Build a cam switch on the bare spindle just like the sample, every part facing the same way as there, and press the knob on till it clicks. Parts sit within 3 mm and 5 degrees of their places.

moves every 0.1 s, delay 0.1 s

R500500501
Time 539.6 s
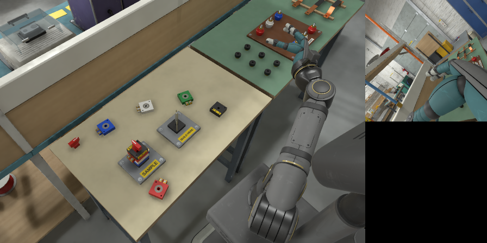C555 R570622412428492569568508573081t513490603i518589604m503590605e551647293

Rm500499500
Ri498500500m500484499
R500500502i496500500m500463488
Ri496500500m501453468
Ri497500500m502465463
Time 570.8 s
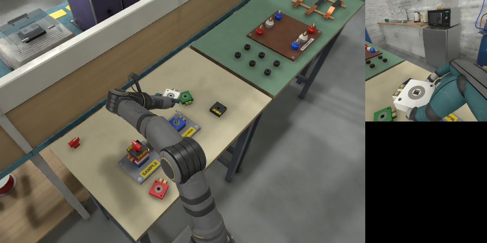C555 R493691409530564571592500461032t513508604i512566605m505538552e503643325

R508534494501527500500
R504528498500520500500
R501517499500511500500
R500508500
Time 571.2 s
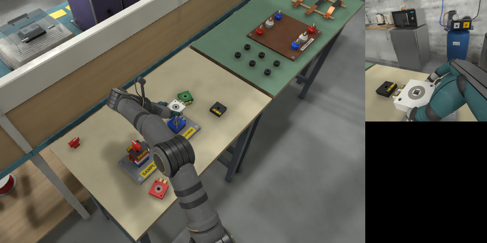C555 R497702406551564558575500434032t513508604i512566605m505538552e498655334

R500502500500501500500t500520497
hold
hold
R501503500501500498500
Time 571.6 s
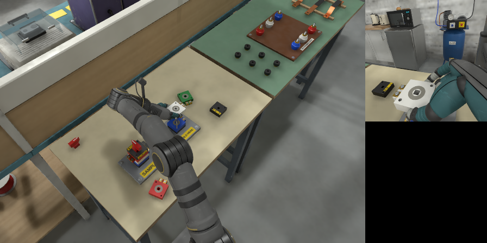C555 R497703406552564557574500432032t512508604i512566605m505538552e497657335

R502506500502499497500
R502507500
R501506500502500499500
R500505500
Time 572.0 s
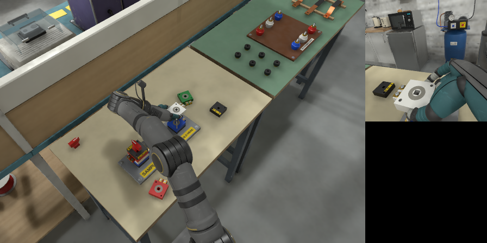C555 R497705406553561558574499433032t511508604i512566605m505538552e496658335

R500507500
R500507500
R501508500
R500509500
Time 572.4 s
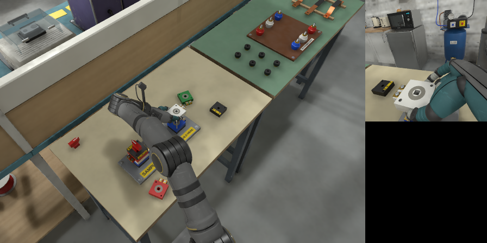C555 R497708406554561558574500433032t511508604i512566605m505538552e496659336

R500511500
R500513500
R500516500
R500518500
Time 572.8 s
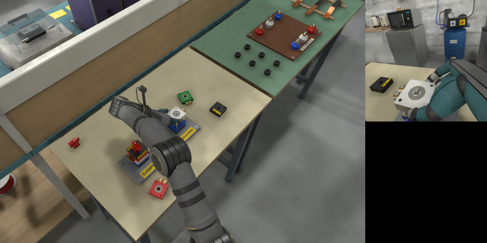C555 R497712406554561558574500433032t511508604i512566605m505538552e496660336

R500519500t502521498
R500519500
R500517500
R500513500
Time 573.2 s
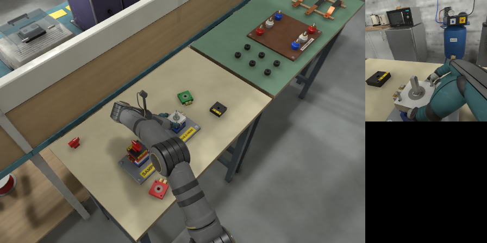C555 R497719406554561558574500433032t512508605i512566605m505538552e495663338

R500509500
hold
hold
hold
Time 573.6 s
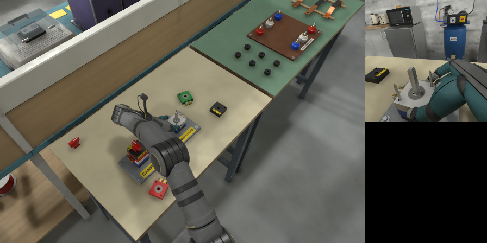C555 R497722406554561558574500433033t512507605i512567605m505538552e495665338

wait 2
Rt501511499i501490499
R501499500t499500500i500499500
Rt500499500i500501500
Rt500499500i500501500
Rt500499500i500502500
R499499500t500498500i500503500
R497496497t500492500i500510500m500499504
R493490492m500498506
R486478479499498500500t501497500i501506500m500499507
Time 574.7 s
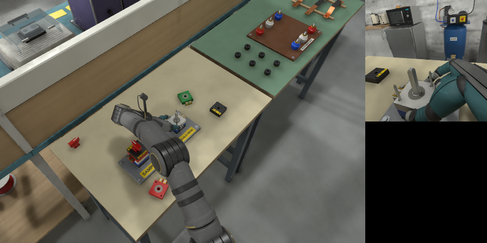C555 R497721406554561558574500433043t512501605i512575606m505537555e495663338

R480466466499497501500m500500505
R480457453498495501500m500500504
R484456445498494502500t500501500
R488463438497493502500
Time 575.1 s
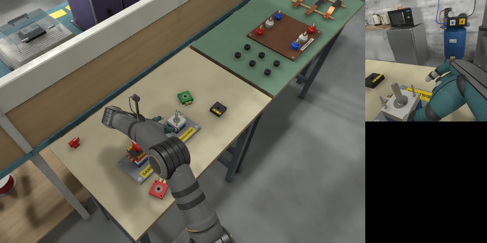C555 R491711396551562560576500435046t513499605i513578606m505536561e495654332

R489472433497493502500
R489482429496492502500
R489490427496492502500
R489499426496491502500
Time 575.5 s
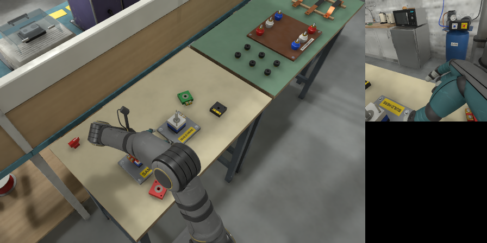C555 R486701374543565562582500443045t513500605i513578606m505536562e500639317

R489506426496492502500
R490516428496492502500
R490525432496492502500
R492538442496493501500
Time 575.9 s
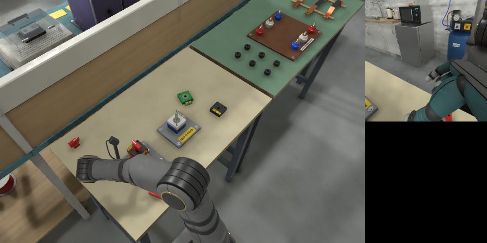C555 R481702348534568564588500453045t513500605i513578606m505536562e504632305

R494546453496494501500
R499545475496496501500
R502536493497497501500
R503521504
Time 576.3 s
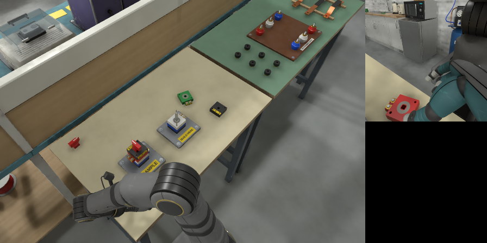C555 R479716330528571565592500460045t513500605i513578606m505536562e499634304

R502509504
hold
hold
hold
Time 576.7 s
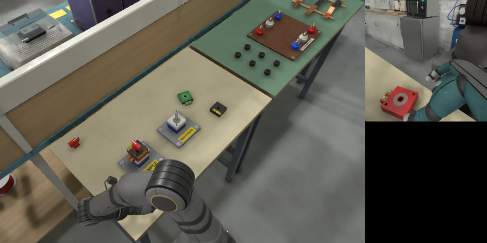C555 R479721331527572564592500461045t513500605i513578606m505536562e497635306

hold
R500500501
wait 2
R502505506
R504512512
R508522521
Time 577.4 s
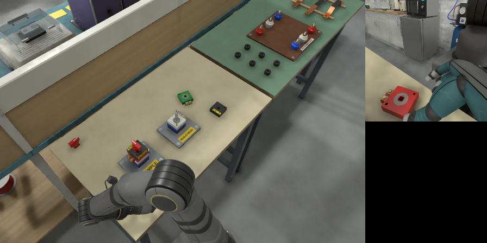C555 R480722332527572564592500461045t513500605i513578606m505536562e497635306

R509527525
R508523522501500501500
R505515515
R503506507
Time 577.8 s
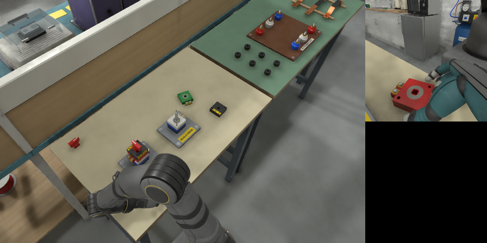C555 R483731340527572564592500461045t513500605i513578606m505536562e494639312

R502502503500500500500
hold
hold
R500500500
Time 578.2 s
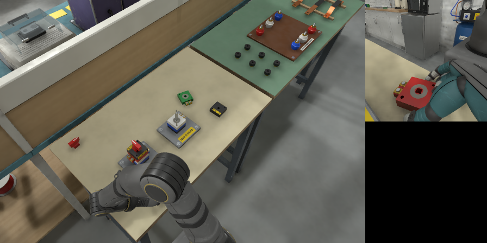C555 R483732340527572564592500461045t513500605i513578606m505536562e494639312

hold
hold
R500500500
hold
R500500500
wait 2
Rt500504500i500496500
hold
Rt500504500i500496500
Rt500504500i500496500
Ri500496500
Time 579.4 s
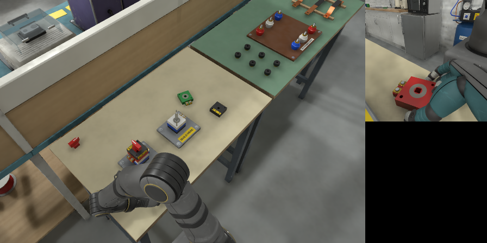C555 R483732340527572564592500461039t513504605i513574606m505536562e494639312

Rt500503500i500496500
Rt500503500i500496500
Rt500503500i500496500
Rt500503500i500501500
Rt500503500i500496500
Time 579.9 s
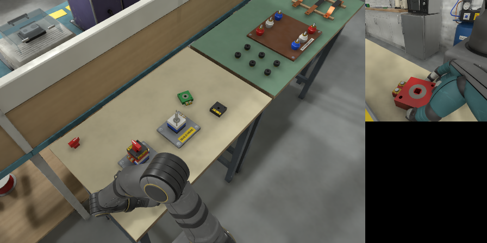C555 R483732340527572564592500461033t512508605i513570606m505536562e494639312

Rt501510500i501488499m500500498
Rt501517498i501481497m500500497
R500497500t501519498i501481497
R500491500t501521497i501480496m500500497
R501478501
R501463501m500500497
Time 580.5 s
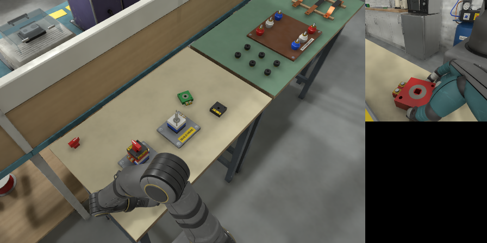C555 R483730340527572564592500461031t513509605i512567605m505536558e495638311

R501449501
R500441500
R500439501i503480497m500500498
R500440501
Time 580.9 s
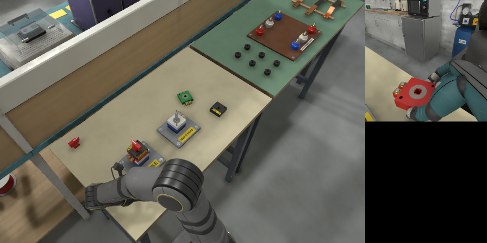C555 R483715340527572564592501461031t513509605i511567605m505536556e502632304

R501448501
R500458501i503480496m500501498
R500473501
R500486501
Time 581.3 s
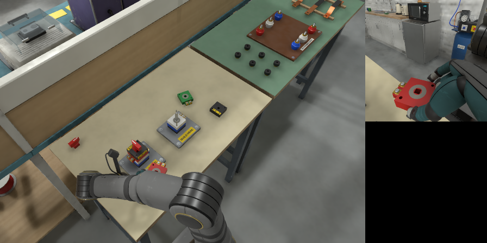C555 R483697340526572564592501461031t512509605i512568605m505537554e510628295

hold
hold
hold
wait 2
R500500502
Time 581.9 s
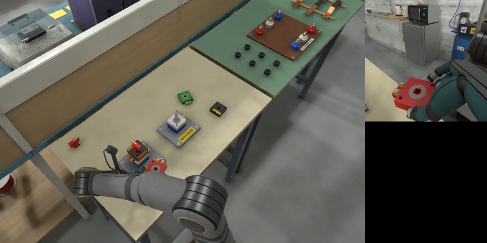C555 R483693340527572564592500461031t512509605i513567605m505537553e511628294

hold
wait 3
B500496500
B500488500
B500478500
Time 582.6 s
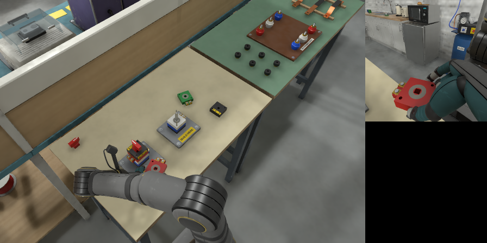C555 R483693340527572564592500461031t512509605i513567605m505537553e512628295

B500468500
B500460500
B500452500
B501445500
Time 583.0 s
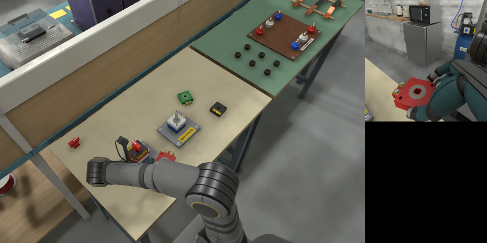C555 R491693349527572564592500461031t512509605i513567605m505537553e519628303

B501438500
B501433500
B500429500
B500426500
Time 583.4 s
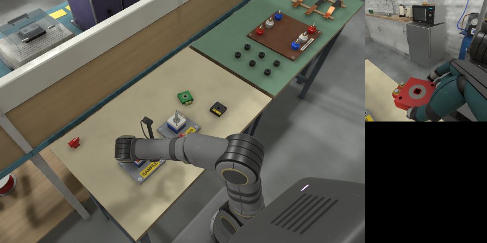C555 R510693369527572564592500461031t512509605i513567605m505537553e540628325

B500423500
B501423500
B501424500
B500426500
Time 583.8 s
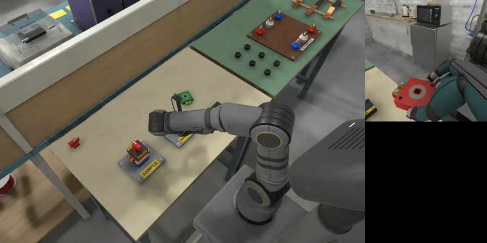C555 R528693388527572564592500461031t512509605i513567605m505537553e556628342

B500429500
B500433500
B501439500
B500445500
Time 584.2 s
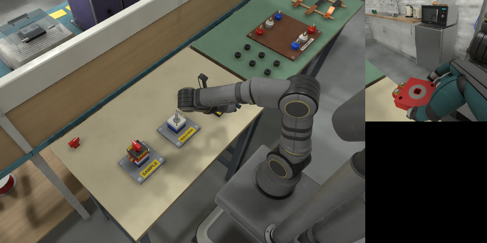C555 R548693409527572564592500461031t512509605i513567605m505537553e576628363

B500452500
B500460500
B501469500
B500479500
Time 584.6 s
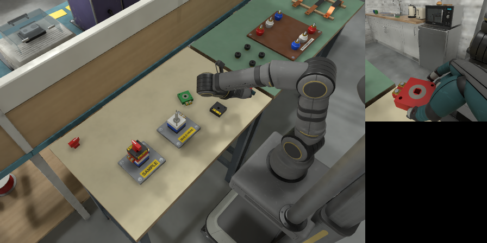C555 R561693424527572564592500461031t512509605i513567605m505537553e589628377

B500488500
hold
hold
hold
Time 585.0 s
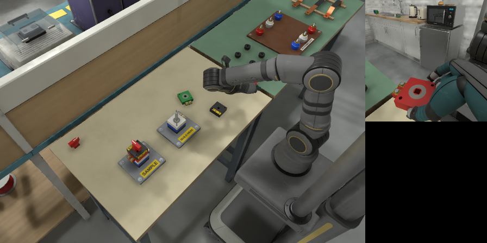C555 R565693428527572564592500461031t512509605i513567605m505537553e593628382

hold
hold
R496497499500496500500t503521497m500501500
R490494497500491500500
